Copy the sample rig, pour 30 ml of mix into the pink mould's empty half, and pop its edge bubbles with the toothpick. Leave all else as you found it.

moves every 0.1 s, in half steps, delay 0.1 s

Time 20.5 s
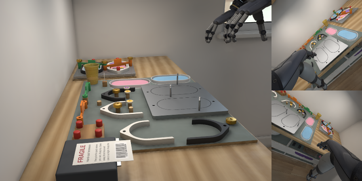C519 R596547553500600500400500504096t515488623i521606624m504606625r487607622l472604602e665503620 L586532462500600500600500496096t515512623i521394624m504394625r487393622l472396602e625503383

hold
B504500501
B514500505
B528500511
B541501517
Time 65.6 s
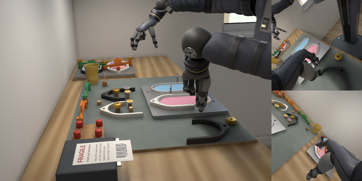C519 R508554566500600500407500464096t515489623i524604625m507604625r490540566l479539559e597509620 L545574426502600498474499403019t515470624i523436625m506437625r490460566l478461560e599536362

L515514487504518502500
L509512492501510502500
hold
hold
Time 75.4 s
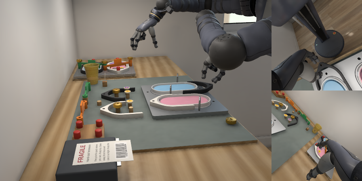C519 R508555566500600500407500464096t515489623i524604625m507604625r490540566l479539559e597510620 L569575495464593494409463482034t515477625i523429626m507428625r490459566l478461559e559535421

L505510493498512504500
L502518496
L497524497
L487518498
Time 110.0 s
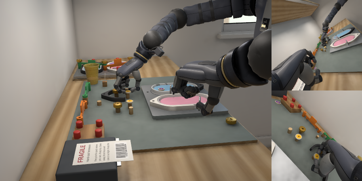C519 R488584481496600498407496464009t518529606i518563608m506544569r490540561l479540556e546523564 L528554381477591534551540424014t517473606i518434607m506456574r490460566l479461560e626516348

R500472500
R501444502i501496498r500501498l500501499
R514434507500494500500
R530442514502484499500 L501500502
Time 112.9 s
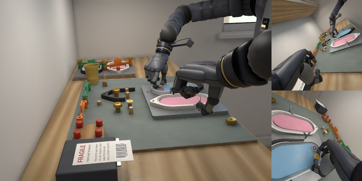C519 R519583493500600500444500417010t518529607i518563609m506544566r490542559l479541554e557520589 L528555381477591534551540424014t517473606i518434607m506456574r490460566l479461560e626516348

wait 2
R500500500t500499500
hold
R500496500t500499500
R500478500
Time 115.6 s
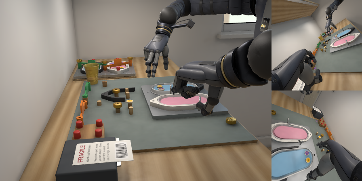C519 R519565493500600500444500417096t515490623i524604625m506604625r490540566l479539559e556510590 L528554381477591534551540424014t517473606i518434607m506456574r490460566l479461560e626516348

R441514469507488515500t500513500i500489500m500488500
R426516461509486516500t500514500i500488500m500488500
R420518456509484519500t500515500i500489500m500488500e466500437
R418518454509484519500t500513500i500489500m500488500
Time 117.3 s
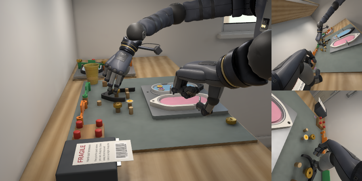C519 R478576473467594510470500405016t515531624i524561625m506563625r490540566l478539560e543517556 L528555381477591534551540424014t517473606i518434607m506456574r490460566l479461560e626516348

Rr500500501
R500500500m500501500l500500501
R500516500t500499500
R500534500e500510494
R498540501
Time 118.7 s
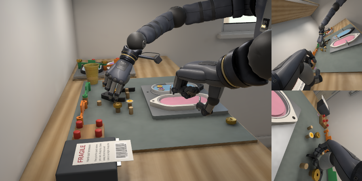C519 R477584472467594510470499405011t515534624i523561625m506559625r490540566l478540559e543520554 L528555381477591534551541424014t517473606i518434607m506456574r490460566l479461560e626516348

Rt500503500i500494500m500495500
Rt500503500m500495500
Rt500499500i500492499m500500499
Rt500501500m500498499
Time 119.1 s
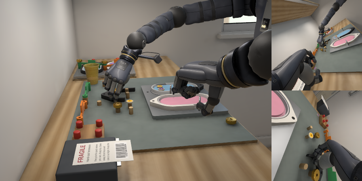C519 R477584472467594510470499405006t515536624i524559627m507554626r490540566l478540559e543520554 L528555381477591534551541424014t517473606i518434607m506456574r490460566l479461560e626516348

Rt501508498i499494498m499495498r500500499
Rt501517494i498493496m499491496r500500497l500500498
Rt502522491i498491496m499489494l501500497
Rm499488494r500500497
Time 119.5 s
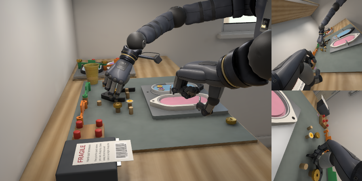C519 R477584472467594510470499405002t515537624i523555625m506554626r490540565l478540559e543520554 L528555381477591534551541424014t517473606i518434607m506456574r490460566l479461560e626516348

Rr500500497l501501498
Rt502519492r500500497l500500498
Rr500500497l500500498
hold
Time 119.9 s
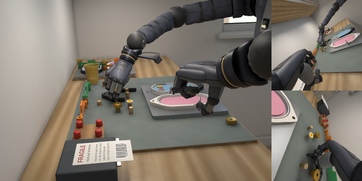C519 R477584472467594510470499405001t515538624i523555625m505553625r490540561l479540555e543520554 L528554381477591534551541424014t517473606i518434607m506456574r490460566l479461560e626516348

R500500503r500501497l500501498
R500478503
R501448502
R503426500t500514495i499494498m500492496r499501498l500501498
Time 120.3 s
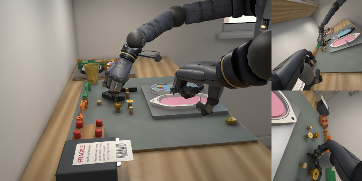C519 R477581473467594510470500405001t516538624i524555625m505553625r490541558l479541553e543520555 L528555381477591534551540424014t517473606i518434607m506456574r490460566l479461560e626516348

R508424501t500513495
R525440502t500514495e500462518
R548462503t500517494i498492497m500491495r500502499e504468529
R572484507t501519493m500490495e508480540
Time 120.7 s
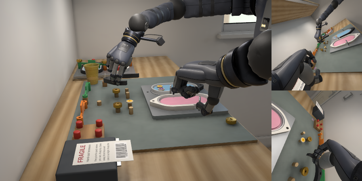C519 R481567473467594510470500405001t516538624i524555626m506553625r490542556l478542551e543512558 L528554381477591534551541424014t517473606i518434607m506456574r490460566l479461560e626516348

R590496509t501520491i498491496m499489494e512494548
R593498510e511496541
R589500508t500520492e510496533 L500498500
R572514507
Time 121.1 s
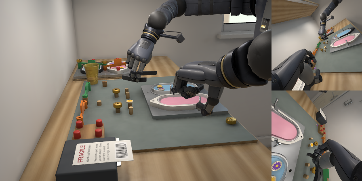C519 R500566474467594510470499405001t516538624i524555625m505553625r490543556l478542551e545509567 L528555381477591534551540424014t517473606i518434607m506456574r490460566l479461560e626516348

R554530504
R530540504
R510542502t500518493i499493498m501491495
R501528502t500516494i499494498
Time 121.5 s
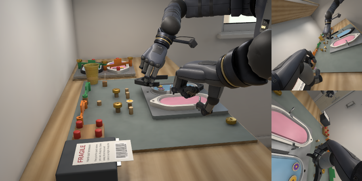C519 R509572475467594510470500405001t515538624i524554625m505553625r490543556l478542551e546512571 L528554381477591534551540424014t517473606i518434607m506456574r490460566l479461560e626517348

Rt500514495i499495498m500492496
Rm499492496
hold
hold
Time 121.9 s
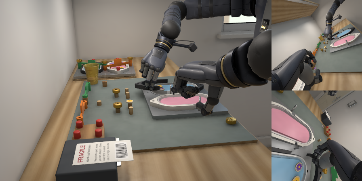C519 R509575475467594510470500405001t516537624i524555625m507553625r490543556l478542551e546514571 L528554381477591534551540424014t517473606i518434607m506456574r490460566l479461560e626517348

R500504497507496502500
R500510497513494502500
R500516497511494501500
R502522499506496500500
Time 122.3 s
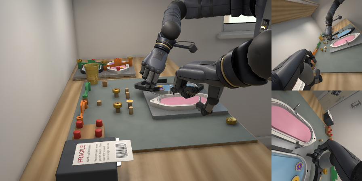C519 R509576475466593514472505404002t516537624i524555625m507553625r490543556l478542551e546514569 L528554381477591533551540424014t517473606i518434607m506456574r490460566l479461560e626517348

R503524500
R501522502
R500512500
hold
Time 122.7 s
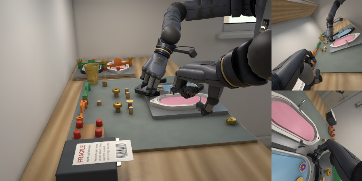C519 R510581475466593515474506404001t515538624i524554625m507553626r490543556l478542551e545516568 L528554381477591533551540424014t517473606i518434607m506456574r490460566l479461560e626517348

Rt500516494m499490495
Rt500519493i499494498m498489494
R500500500t500521492m498488494
hold
Rt501520492i498493498m500488493
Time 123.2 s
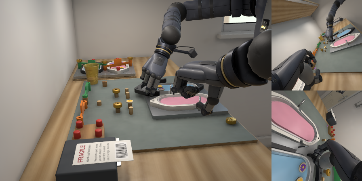C519 R510581475466593515474506404001t515538624i524554625m505553626r490543556l478542551e545516568 L528554381477591533551540424014t517473606i518434607m506456574r490460566l479461560e626517348

hold
Rt501517493i498494498m499489494
R498502501t500507498i500498499m499495498
R498504501t500499500i501501500m499500500
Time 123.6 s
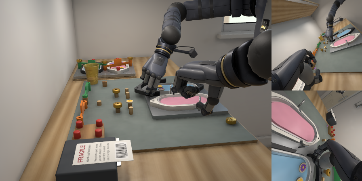C519 R510581475466593515474506404001t515538624i523554625m506553626r490543556l478542551e545516568 L528554381477591534551540424014t517473606i518434607m506456574r490460566l479461560e626517348

Rt500498500i501502500m500502500
Rt500498500i500504500m500503500
Rt500498499i500505500m500505500
Rt500495500i500509501m500508500r500498504l501498502
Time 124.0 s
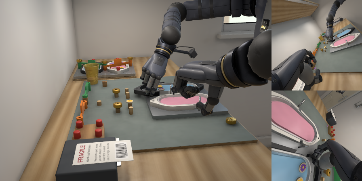C519 R510581475466593515474506404006t515534624i524555624m506556626r490543556l478542551e545516568 L528554381477591534551540424014t517473606i518434607m506456574r490460566l479461560e626517348

Ri500510501r500499503l501497503
Rt500498500i500510501r500498507l500498505
Ri501509501r500500504
Rr500500504l500500503
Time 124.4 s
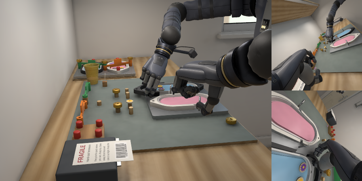C519 R510581475466593515474506404017t515531624i523562624m506563626r490541561l478539555e545516568 L528554381477591533551540424014t517473606i518434607m506456574r490460566l479461560e626517348

Ri501506502r500500502
Rm501500499r500500502l501500502
R500490500i501505502
R498476501t500496501i501509502m500504500r500499501l500500502
R496474501500504500500t500491500i500509500m500508500r500499501
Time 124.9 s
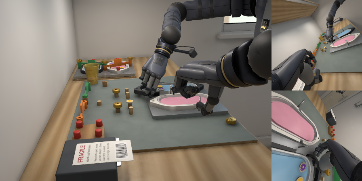C519 R510580475466593515474506404019t515531624i524567626m506563625r490541564l479539558e545516568 L528554381477591533551540424014t517473606i518434607m506456574r490460566l479461560e626517348

R497480503500506497500t500492500i500503499r500499501l500500501
R497490503499510496500t500495500
R494494502499512496500
R494498502500514494500i500499500
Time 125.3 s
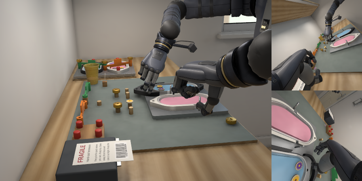C519 R509576476468593516470506405034t515523624i524572626m506571625r490540566l478539560e545514568 L528554381477591534551540424014t517473606i518434607m506456574r490460566l479461560e626517348

R494498502500516494500
R493498504499518493500
R491498508499522490500
R484498512498538483500
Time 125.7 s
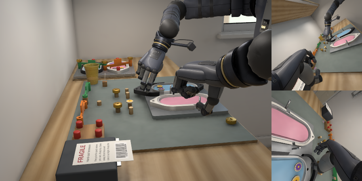C519 R508575476474595520459508409034t515522624i524572625m506571625r490540566l478539560e545514567 L528554381477591534551540424014t517473606i518434607m506456574r490460566l479461560e626517348

R476498515496554477500e494498481
R473498518496562474500e493496477
R472496519498564473500e494498478
R473496521498566473500e493500474
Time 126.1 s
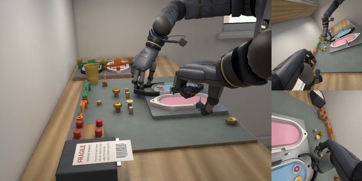C519 R504575480497597523431515429034t515522624i524572625m506571625r490540566l478539560e544514563 L528554381477591533551540424014t517473606i518434607m506456574r490460566l479461560e626517348

R471498522496564474500e494498478
R476498518497552479500
R483498514498538483500
R489498509498528489500
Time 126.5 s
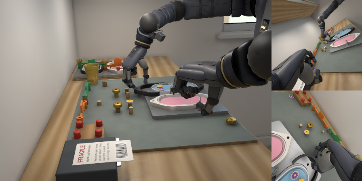C519 R499575484525596515411529465034t515522624i524572625m506571625r490540566l478539560e543514559 L528555381477591534551540424014t517473606i518434607m506456574r490460566l479461560e626517348

R492500507499520493500
R495502507499518493500
R497502505499518493500
R494504505499516493500
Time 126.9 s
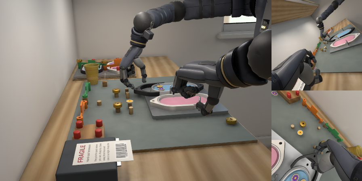C519 R498575485534594508408535481034t515522624i524572625m506571625r490540566l478539560e542514557 L528554381477591533551540424014t517473606i518434607m506456574r490460566l479461560e626517348

R494508505500512494500
R497518505500506497500
R503524503
R511520504
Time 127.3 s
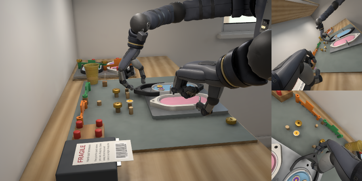C519 R497577486539592505409539489034t515522624i524572625m506571625r490540566l478539560e542516556 L528554381477591534551540424014t517473606i518434607m506456574r490460566l479461560e626517348

R521510503
R524504503
R527500503
R527500503
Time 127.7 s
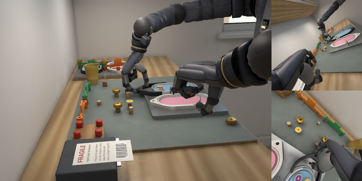C519 R501580487539592505408539489034t515522624i524572625m506571625r490540566l478539560e543517558 L528554381477591534551540424014t517473606i518434607m506456574r490460566l479461560e626517348

R527500503
R525500505
R524498503
R517498501e501492507
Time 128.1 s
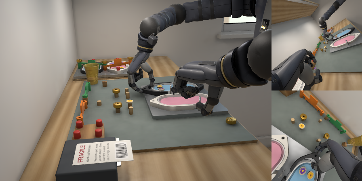C519 R506580487538592505408539489034t515522624i524572626m506571625r490540566l478539560e544518562 L528554381477591534551540424014t517473606i518434607m506456574r490460566l479461560e626517348

hold
hold
hold
hold
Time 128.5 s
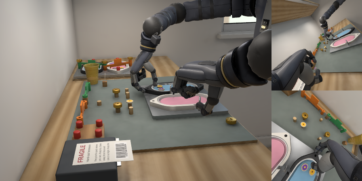C519 R508579487539592505408539489034t515522624i524572626m506571625r490540566l478539560e544517562 L528554381477591534551540424014t517473606i518434607m506456574r490460566l479461560e626517348

Lt500500501i500499502
Lt501504507i499493509m500500508
Lt501517516i501479517m499492529
Lt499530516i502468514m499465546
Lt498532509i505471506m500443540
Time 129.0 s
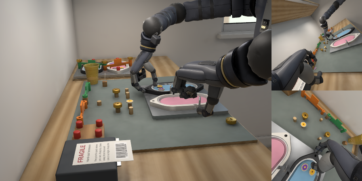C519 R508579487539592505409539489034t515522624i524572626m506571625r490540566l478539560e544517562 L528554381477591534551540424034t518484619i517417622m505454595r490460566l479461560e626517348

Li502484499m501454521
Lt498510498i504494499m501472503
Lm501487499
Ri499499500
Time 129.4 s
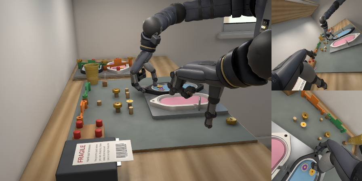C519 R508579487539592505409539489034t515522624i524572626m506571625r490540566l478539560e544517562 L528554381477591534551540424096t516511623i522394624m506399626r490460566l479461560e626517348

R498496501 L495500504t500491501i501509501m500506500
R496484501 L476506512497496497500t500483501i500512501m500512500
R491470502 L453514525492492494500t500484501i500514500m500512500
R492472509i501500500 L429520540488490489500t500487500i500512500m500512500
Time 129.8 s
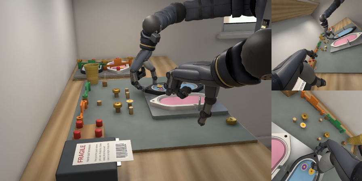C519 R508577488539592505408539489034t515522624i523571626m506571625r490540566l478539560e544516562 L524555383478592532553539425080t515499624i523404625m506404625r490460566l479461560e625518348

R496478522500498503500 L411524547487488488500t500486500i500513500m500512500
R498480547498496507500 L405526553485486486500t500486500i500513500m500512500
R502480570496494511500 L405526553484484487500t500488500i500512500m500512500
R505476591496492514500 L407524554484486487500t500490500i500512500m500512500e403500547
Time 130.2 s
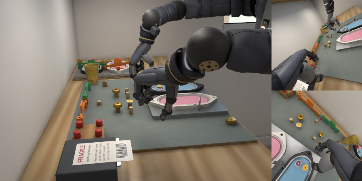C519 R507572495535594505407535487034t515522624i524571626m506571625r490540566l478539560e545513568 L506561393485597521563526427048t515483624i523421625m506419625r490460566l479461560e607523354

R504474602496490514500 L407524554484486487500t500492500i500510500m500512500e398494556
R502474607496490514500 L407526551484486487500t500498500i500501500m500501500r500500499l500500499e399492566
R502474607496490514500 L408528550484486487500t500499500i500503500m500503500r499500500
R502472604496490514500 L411526547485486489500i500501500
